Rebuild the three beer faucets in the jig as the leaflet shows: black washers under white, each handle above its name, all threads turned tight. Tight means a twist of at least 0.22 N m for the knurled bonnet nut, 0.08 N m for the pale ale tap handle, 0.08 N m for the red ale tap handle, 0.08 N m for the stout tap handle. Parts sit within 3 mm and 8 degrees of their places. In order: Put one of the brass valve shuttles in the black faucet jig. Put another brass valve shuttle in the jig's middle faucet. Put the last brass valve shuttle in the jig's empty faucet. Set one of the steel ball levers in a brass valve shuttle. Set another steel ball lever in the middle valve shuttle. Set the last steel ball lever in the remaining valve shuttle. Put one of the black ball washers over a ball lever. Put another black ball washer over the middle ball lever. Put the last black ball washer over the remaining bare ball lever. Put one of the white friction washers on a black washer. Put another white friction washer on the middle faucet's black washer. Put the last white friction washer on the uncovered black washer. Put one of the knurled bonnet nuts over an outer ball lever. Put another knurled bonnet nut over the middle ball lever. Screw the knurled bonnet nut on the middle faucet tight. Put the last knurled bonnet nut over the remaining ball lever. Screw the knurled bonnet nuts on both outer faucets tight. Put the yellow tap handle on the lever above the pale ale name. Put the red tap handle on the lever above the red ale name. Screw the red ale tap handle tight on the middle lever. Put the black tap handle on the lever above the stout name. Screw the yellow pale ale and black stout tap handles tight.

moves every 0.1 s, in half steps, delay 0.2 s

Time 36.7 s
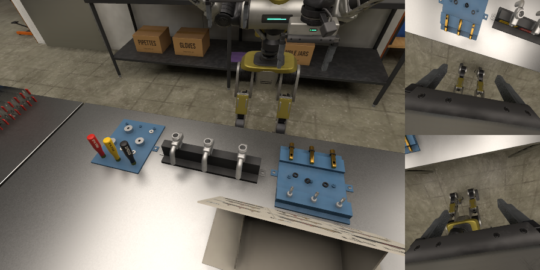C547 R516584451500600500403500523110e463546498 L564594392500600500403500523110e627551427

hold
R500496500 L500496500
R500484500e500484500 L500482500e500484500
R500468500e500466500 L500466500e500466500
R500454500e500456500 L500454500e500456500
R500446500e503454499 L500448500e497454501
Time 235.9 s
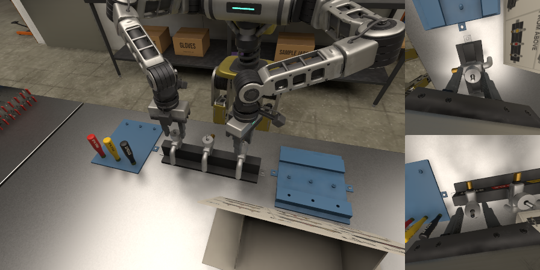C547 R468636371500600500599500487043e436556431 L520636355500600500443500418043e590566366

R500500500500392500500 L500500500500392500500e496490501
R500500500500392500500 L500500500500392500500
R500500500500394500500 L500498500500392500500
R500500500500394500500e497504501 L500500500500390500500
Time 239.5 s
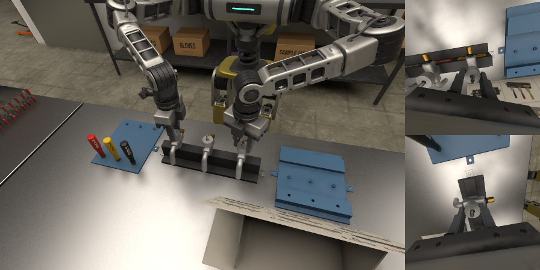C547 R468636371500600500536500593033e434561432 L520636355500600500570500429033e590565366

R500500500500608500500 L500498500500608500500
R500498500500610500500 L500498500500610500500
R500498500500610500500 L500498500500610500500
R500498500500608500500 L500498500500610500500
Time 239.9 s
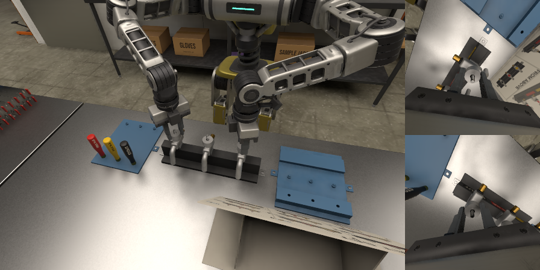C547 R468636371500600500593500538033e435558431 L520636355500600500496500400033e590565366

R500498500500608500500e507482498 L500498500500608500500e501496503
R500498500500610500500 L500498500500608500500
R500498500500610500500 L500498500500610500500
R500498500500608500500 L500498500500610500500
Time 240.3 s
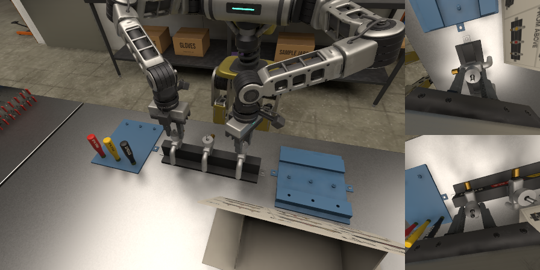C547 R468636371500600500591500459033e436556431 L520636355500600500425500434033e590566366

R500498500500608500500 L500498500500610500500
R500498500500610500500 L500498500499608502500
R500498500500610500500e511480497 L500498500500608500500e502496501
R500498500500608500500 L500498500500610500500
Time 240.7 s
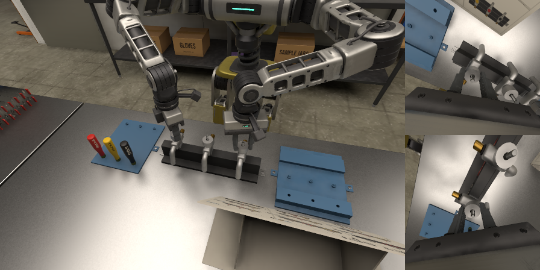C547 R468636371500600500532500405033e437554431 L520636355500600500401500511033e590567366

R500498500500608500500 L500498500500610500500
R500498500500610500500 L500498500500608500500
R500498500500586500500 L500498500500584500500
R500498500500542500500 L500498500500542500500
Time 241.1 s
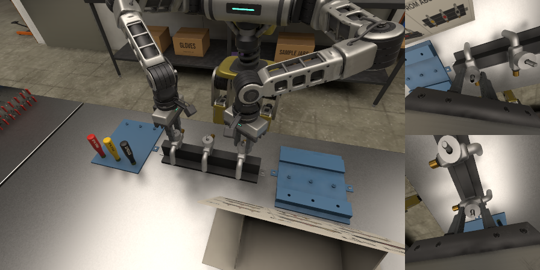C547 R468636371500600500453500412033e439550430 L520636355500600500440500580033e590567366

hold
hold
R500498500500500500510 L500498500500500500510
hold
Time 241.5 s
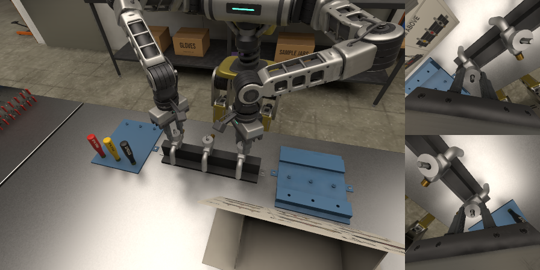C547 R468636372500600500430500429033e440548430 L520636355500600500465500594033e590568366

hold
hold
R500500500500492500500 L502500501500492500500
R500500500500456500500 L502500501500454500500
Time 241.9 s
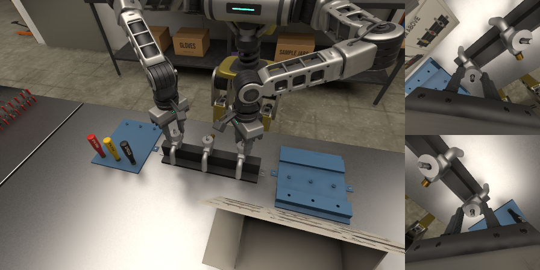C547 R468636371500600500429500429043e440548430 L520636355500600500465500594043e590568366

R499500502500418500500 L500500500500414500500e502494501
R500502500500400500500 L500500500500396500500
R500500500499396502500 L500500500500392500500
R500500500499396502500 L500500500500390500500
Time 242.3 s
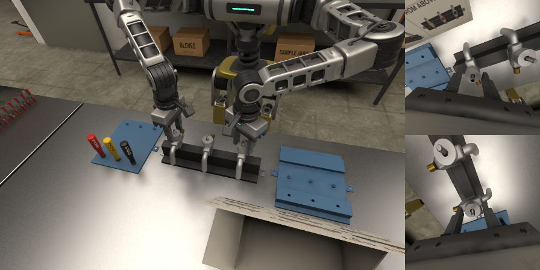C547 R468636372500600500464500407043e439550430 L520636355500600500429500570043e591567366

R500500500500396500500 L500500500500390500500e500496500
R500500500500396500500 L499500502500392500500
R500500500500398500500 L500502500500392500500
R500500500500398500500 L500502500500390500500e496494501
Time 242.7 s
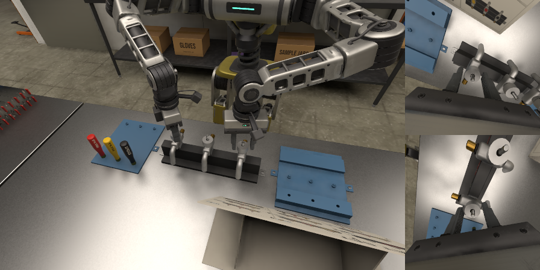C547 R468636371500600500531500405043e437553431 L520636355500600500400500506043e590567366

R500500500500396500500e497510501 L500500500500390500500
R499500502500396500500 L499498502500392500500
R500498500500396500500 L500498500499392502500
R500502500500396500500 L500500500499390502500
